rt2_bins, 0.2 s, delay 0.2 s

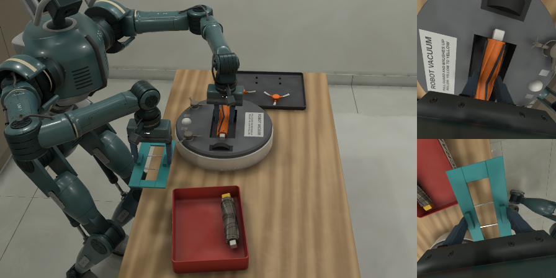R 441 -197 137, 0 0 -100, -94 -34 0, 83. L 523 112 85, -5 0 -100, -94 -33 4, 36. Base. Camera 1050 -1088 1036, -35 71 -62, 91 42 -3

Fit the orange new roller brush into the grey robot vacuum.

0 128 128 128 128 128 128 86 128 127 127 128 128 128 255 128 128 128
